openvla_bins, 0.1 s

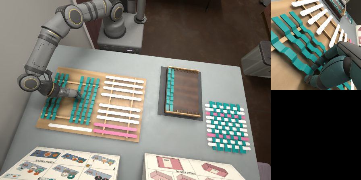R -305 35 672, -4 33 94, 99 14 0, 5, tips 12 27 105, 13 52 105, 6 37 62. Base. Camera 690, 5 -33 -94

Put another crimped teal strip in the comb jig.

128 127 125 128 128 128 7 128 128 128 128 128 128 128 128 127 128 128 128
